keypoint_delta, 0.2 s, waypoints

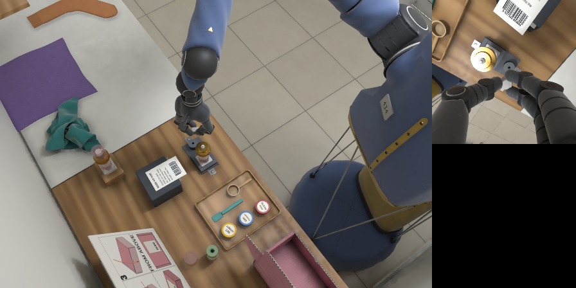R -76 1152 612, -1 100 0, -90 0 44, 3, tips 0 -14 176, 15 10 177, -15 14 178. Base. Camera 1301, -1 90 44, 100 1 0

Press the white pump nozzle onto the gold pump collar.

R527489452498500503505500496t500511495i500492497m500491497 B500500499
